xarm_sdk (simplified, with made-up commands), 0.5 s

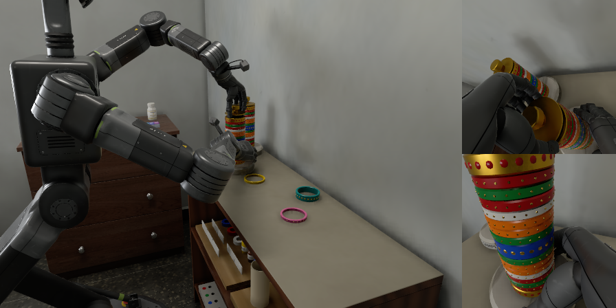R 525 105 46, -1 70 -71, 97 17 16, 96, tips 17 -11 122, 21 105 124, 4 105 125, -13 106 122, -28 102 104. L 531 114 217, -1 0 -100, -80 -60 1, 64, tips 16 -8 124, 21 -86 125, 4 -87 126, -12 -81 122, -28 -83 110. Base. Camera 119 -982 475, 32 89 -34, 94 -34 -1
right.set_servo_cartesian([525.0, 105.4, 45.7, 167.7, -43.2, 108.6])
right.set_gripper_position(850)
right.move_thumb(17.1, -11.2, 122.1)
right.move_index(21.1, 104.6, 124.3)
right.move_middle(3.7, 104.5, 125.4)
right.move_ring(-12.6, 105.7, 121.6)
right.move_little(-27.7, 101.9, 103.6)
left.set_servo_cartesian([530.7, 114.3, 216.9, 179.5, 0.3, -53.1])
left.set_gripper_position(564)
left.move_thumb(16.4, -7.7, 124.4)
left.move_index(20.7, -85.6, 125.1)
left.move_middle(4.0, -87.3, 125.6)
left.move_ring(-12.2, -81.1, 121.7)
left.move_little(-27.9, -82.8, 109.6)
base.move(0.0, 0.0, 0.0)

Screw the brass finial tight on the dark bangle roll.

right.set_servo_cartesian([524.4, 104.9, 41.3, 168.5, -43.0, 108.0])
right.set_gripper_position(763)
right.move_thumb(11.1, -5.3, 123.5)
right.move_middle(3.7, 104.5, 125.3)
right.move_ring(-12.7, 91.6, 123.6)
right.move_little(-27.9, 103.3, 102.8)
left.set_servo_cartesian([528.6, 116.2, 216.9, 179.8, 0.0, -112.6])
left.set_gripper_position(433)
left.move_thumb(14.4, -18.7, 124.4)
left.move_index(20.8, -77.7, 125.2)
left.move_middle(4.0, -84.4, 124.6)
left.move_ring(-12.2, -80.9, 121.7)
left.move_little(-27.9, -82.9, 109.6)
base.move(0.0, -0.1, 0.0)
